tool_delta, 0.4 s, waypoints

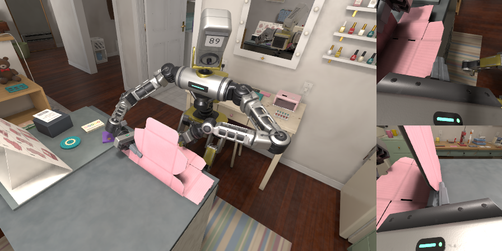R -164 612 586, 74 25 -62, -57 -25 -78, 3. L -19 636 708, -72 67 18, 46 27 85, 0. Base. Camera 670, 4 60 80, 100 -7 0

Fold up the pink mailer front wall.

R492505505510500529498 L504456497493482464501 B499500500
